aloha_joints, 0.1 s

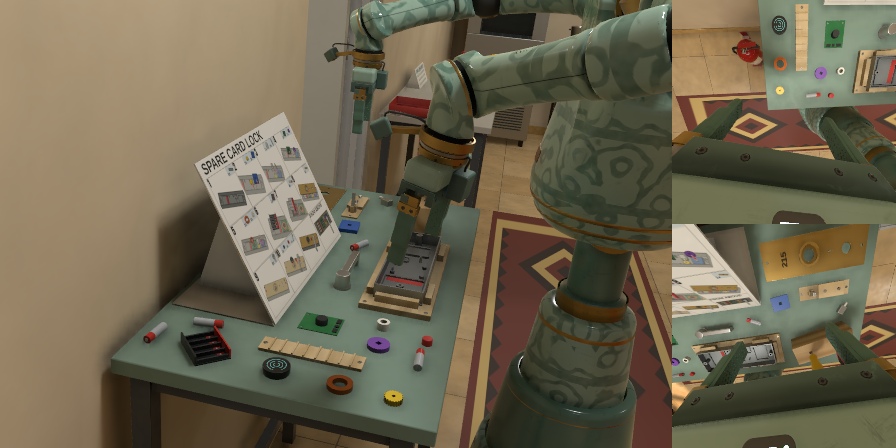R joints 84 36 -98 81 112 -92 69, 512 -224 251, 1 -1 -100, 8 -100 1, 110. L joints 58 93 -80 131 91 -74 48, 297 393 255, 15 -4 -99, -26 -97 0, 110. Torso joints 524. Base. Camera 208 1251 613, 21 -90 -37, -96 -26 8
[1.004, 1.625, -1.402, 2.281, 1.592, -1.287, 0.831, 1.00, 1.461, 0.632, -1.704, 1.417, 1.963, -1.608, 1.206, 1.00, 0.524, 0.000, 0.000, 0.000]

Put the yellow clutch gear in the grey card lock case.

[0.902, 1.640, -1.284, 2.295, 1.606, -1.287, 0.831, 1.00, 1.480, 0.641, -1.707, 1.436, 1.972, -1.616, 1.217, 1.00, 0.503, 0.000, 0.000, 0.000]
